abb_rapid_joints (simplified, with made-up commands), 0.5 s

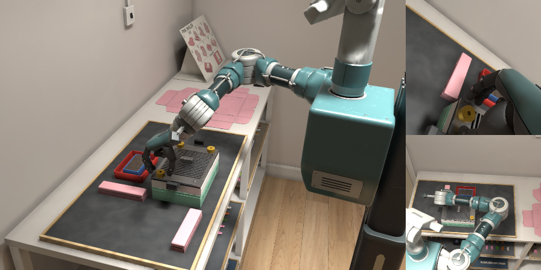R joints 89 26 -97 114 49 -83 90, 509 37 113, 0 -1 -100, 100 6 0, 40, tips 15 20 124, 24 74 125, 6 75 125, -10 40 66, -21 39 59. Torso joints 652. Base. Camera 20 855 743, 35 -81 -48, -91 -41 2
MoveAbsJ [89.3,26.2,-96.9,114.4,49.0,-82.5,89.6], v10, fine, tool0;
g_MoveTo 39.8;
Set_thumb [15.1,19.6,124.3];
Set_index [24.0,74.1,125.3];
Set_middle [5.9,74.7,124.8];
Set_ring [-9.6,40.1,65.8];
Set_little [-21.5,39.0,59.5];
Set_torso [651.8];
Set_base [0.0,0.0,0.0];

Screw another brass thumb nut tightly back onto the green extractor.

MoveAbsJ [90.9,35.9,-98.8,108.8,73.2,-47.9,24.7], v80, fine, tool0;
g_MoveTo 30.8;
Set_thumb [15.1,24.6,124.3];
Set_index [24.0,69.1,125.3];
Set_middle [5.9,70.7,124.8];
Set_ring [-9.6,40.4,65.9];
Set_little [-20.7,39.1,59.4];
Set_torso [653.4];
Set_base [0.1,0.0,0.0];
